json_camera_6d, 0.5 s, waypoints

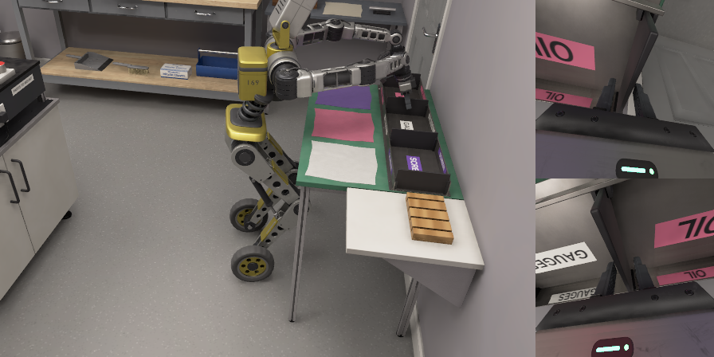R 615 -325 2124, 31 80 51, 14 -57 81, 32. L 652 -486 2354, 30 80 52, 13 -57 81, 32. Base. Camera 1002, 4 -81 -58
{"right": {"position": [0.615, -0.325, 2.124], "rotation": [-0.941, 0.180, 0.286, 0.137, -0.570, 0.810], "gripper": 0.032}, "left": {"position": [0.652, -0.486, 2.354], "rotation": [-0.944, 0.175, 0.279, 0.134, -0.571, 0.810], "gripper": 0.032}, "base": [0.000, 0.000, 0.000]}

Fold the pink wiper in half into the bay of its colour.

{"right": {"position": [0.610, -0.374, 2.084], "rotation": [-0.936, 0.158, 0.313, 0.172, -0.573, 0.802], "gripper": 0.035}, "left": {"position": [0.647, -0.533, 2.313], "rotation": [-0.940, 0.152, 0.306, 0.169, -0.573, 0.802], "gripper": 0.035}, "base": [0.000, 0.000, 0.000]}
